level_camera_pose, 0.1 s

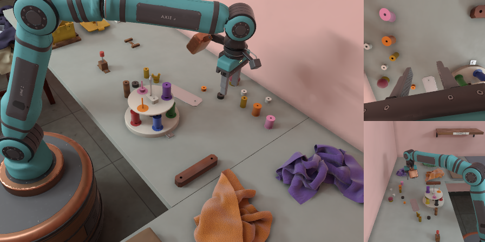R 171 664 868, 0 100 0, -64 0 -77, 52. Base. Camera 817, 2 69 73, 100 -3 0
R543666467500600500436500423052 B500500500

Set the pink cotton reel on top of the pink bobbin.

R562674464500600500436500423052
